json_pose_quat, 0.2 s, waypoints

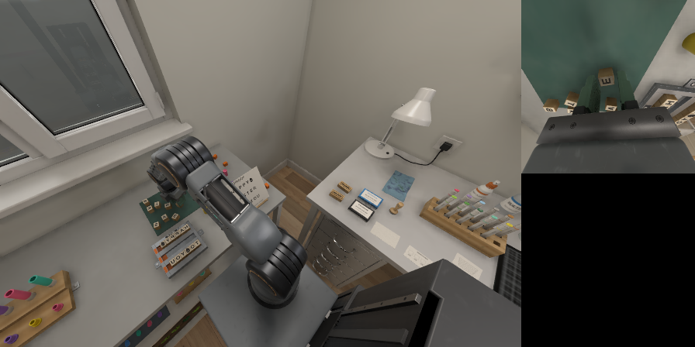R 580 79 50, 0 0 -100, -94 -35 0, 30. Base. Camera -3 112 742, 48 -45 -75, -69 -73 0
{"arm": {"position": [0.580, 0.079, 0.050], "rotation": [0.000, -0.821, 0.571, 0.001], "gripper": 0.030}, "base": [0.000, 0.000, 0.000]}

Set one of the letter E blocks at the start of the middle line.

{"arm": {"position": [0.585, 0.075, 0.049], "rotation": [0.000, -0.825, 0.565, 0.002]}}
